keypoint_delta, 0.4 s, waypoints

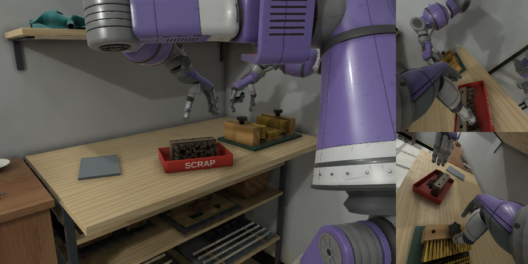R 166 215 1154, 1 100 0, -99 0 -16, 33, tips 15 13 124, 15 80 125, 7 43 74, -10 40 66. L 9 185 918, 0 100 0, -79 0 -61, 96, tips 15 9 124, 21 -103 125, 4 -103 125, -12 -103 121. Base. Camera 1158, 0 26 97, 100 1 0

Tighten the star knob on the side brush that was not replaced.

R500510501494500498505500500t500506500i500494500m500500499r500501500 L501500501498499498497501500t500500500i500500500m500500500r500500500 B500500500
